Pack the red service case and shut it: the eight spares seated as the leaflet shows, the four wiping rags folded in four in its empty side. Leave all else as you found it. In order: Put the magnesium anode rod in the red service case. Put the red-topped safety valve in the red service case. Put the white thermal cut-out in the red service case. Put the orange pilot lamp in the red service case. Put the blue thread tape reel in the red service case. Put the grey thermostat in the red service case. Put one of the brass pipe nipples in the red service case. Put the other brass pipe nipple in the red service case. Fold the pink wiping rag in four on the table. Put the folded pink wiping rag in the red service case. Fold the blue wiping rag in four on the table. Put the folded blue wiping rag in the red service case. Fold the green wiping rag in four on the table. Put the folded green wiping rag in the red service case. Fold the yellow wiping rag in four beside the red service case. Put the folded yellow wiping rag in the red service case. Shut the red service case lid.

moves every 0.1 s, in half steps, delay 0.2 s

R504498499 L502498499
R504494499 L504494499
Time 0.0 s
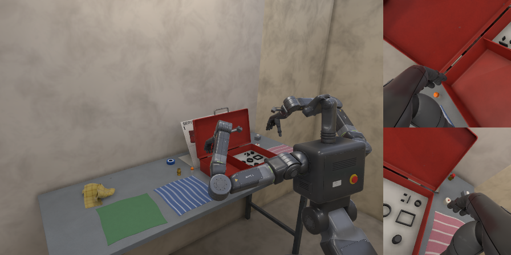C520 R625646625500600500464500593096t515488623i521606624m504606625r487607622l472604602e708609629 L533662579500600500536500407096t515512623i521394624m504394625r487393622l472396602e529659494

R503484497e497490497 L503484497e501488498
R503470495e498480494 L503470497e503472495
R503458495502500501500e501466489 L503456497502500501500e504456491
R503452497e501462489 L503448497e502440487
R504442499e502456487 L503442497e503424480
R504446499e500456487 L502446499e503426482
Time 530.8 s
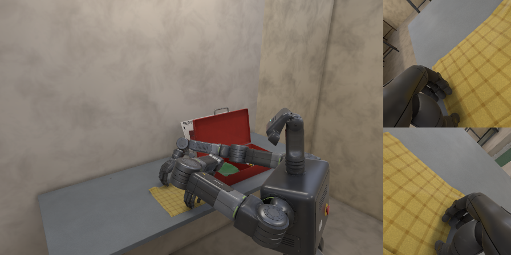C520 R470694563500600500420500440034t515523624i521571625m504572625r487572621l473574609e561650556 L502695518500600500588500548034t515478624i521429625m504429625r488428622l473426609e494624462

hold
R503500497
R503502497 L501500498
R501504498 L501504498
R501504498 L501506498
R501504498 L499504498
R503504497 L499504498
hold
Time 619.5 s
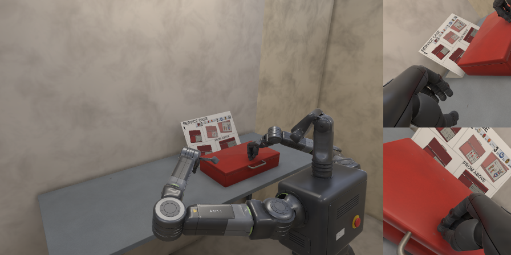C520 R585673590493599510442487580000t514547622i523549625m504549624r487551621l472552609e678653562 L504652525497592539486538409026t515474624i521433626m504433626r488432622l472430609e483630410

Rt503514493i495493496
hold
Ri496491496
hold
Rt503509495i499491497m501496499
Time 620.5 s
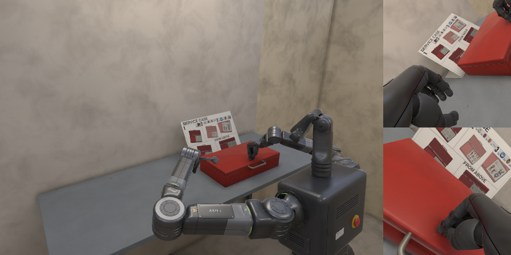C520 R585673590492599510442488580000t514553619i523547624m504547623r487551621l472552609e678653562 L504652526497592539486538409026t515474624i521433626m504433626r488432622l472430609e483631410

R503502497497500497500
R503502497t497493502i502502501
Rt497493501
Rt496492501m499503502
R501500498i502504501m499504502l500501500 L501498498t500502500i500497500m500497500r500497500l500497500
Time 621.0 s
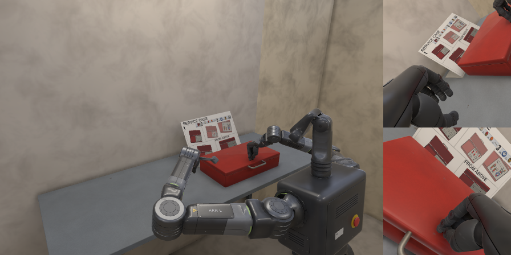C520 R585673590495600508442490581000t514552618i524548625m504547624r487551621l472552609e677653562 L503652526497592539486538409026t515474624i521433626m504433626r488432622l472430609e483630410

R501486496500500500500t495483503i503512503m498512504r499509502l498509502 L500494494t500508500i500492500m500492500r500492500l500491500
R503468495502500501500t496469504i504528505m499532506r499524503l497523503 L500490487t500513501i500487500m500487500r500488500l501489500
R506448492503500503500t495456503i504542503m499541503r500534500l499532500 L503484480t500517500i500484500m500484500r500487500l500484500
R514440490505498503500t499464501i500533501m500526500r501525499l502523499 L501480475499498498500t500515500i500486500m500486500r500486500l500487499
R525438484507494504500t501479500i497519499m501512497l502514497 L501476475499494496500r500490500
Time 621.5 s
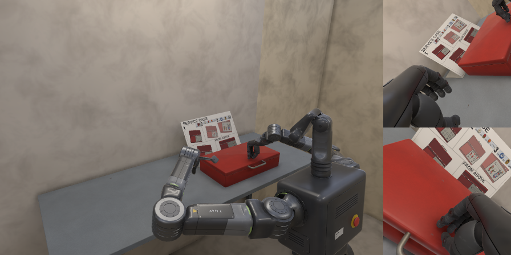C520 R585669589494599509442489580020t511531621i527564629m502567629r486567624l470569612e677652562 L503651524497592539486538409046t515483625i521422626m504422626r488422622l473420610e483630409

R535442484509492504500t502492501i498511499m501506498r501507499l502507498 L502478477498490494500l500497499
R542446481510490505500t502498501i497508498l501505498 L504478478498488494500
R544446481510490505500t502500501m501503499 L502478479498488494500
R546446478510488505500i498503499 L502478477496488495500
R546446478509488504500t502501501i499503498 L502478477496488493500
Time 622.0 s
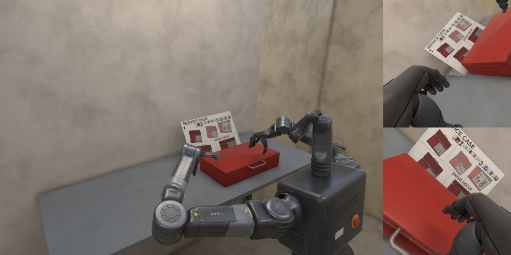C520 R592655586490598516438482576072t512503622i524590628m503589626r488589622l473589609e683647561 L503646518498593538494538408070t515496624i521411626m504411626r488410622l472409609e484630405

R546448480509490504500i499504498e548474478 L502476479498490492500
R544450481509490504500i499504498l499503499 L500478479498490494500
R537458483507492504500i500504498 L501482481499492496500
R525470486505494503500t501500501i499504497 L502488487499494496500
R512484492 L500494494
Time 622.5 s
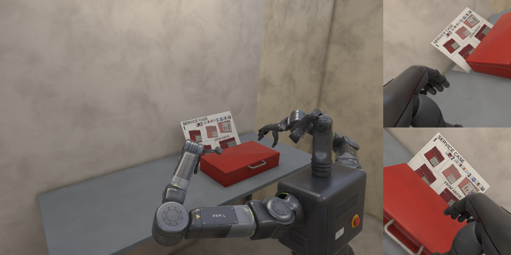C520 R603643581485596523432473568070t514504623i521589628m504590626r488590622l473589609e695642556 L503641513499593536505536407070t515496624i521411626m504411626r488410622l472408608e485628401

L499496498
Ri500498499
R500498500
hold
hold
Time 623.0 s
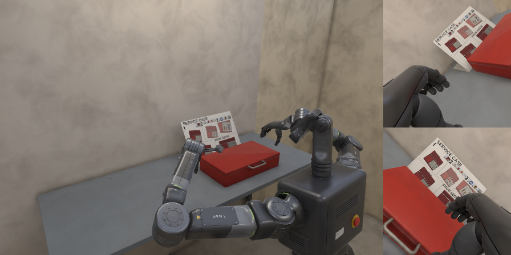C520 R605640580484596524431471566071t515504624i521591626m504590626r488590622l473589609e698641554 L503639512500594535507535407070t515496624i521411626m504411626r488410622l472408608e485628401

hold
hold
hold
hold
hold
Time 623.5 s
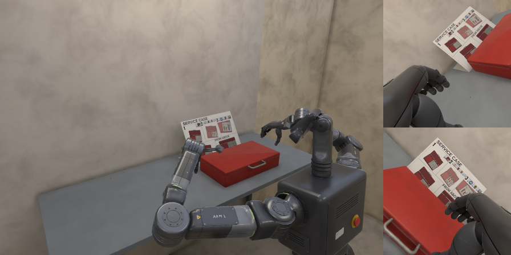C520 R605640580484596524431472566070t515504624i521589626m504590626r488590622l473590609e698641554 L503639512500594535507535407070t515496624i521411626m504411626r488410622l472408608e485628401

hold
hold
hold
hold
hold
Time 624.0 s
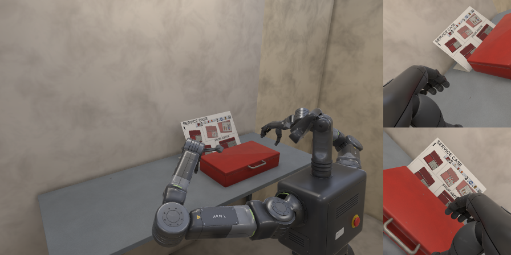C520 R605640580484596524431472566070t515504624i521589626m504590626r488590622l473590609e698641554 L503639512500594535507535407070t515496624i521411626m504411626r488410622l472408608e485628401

done
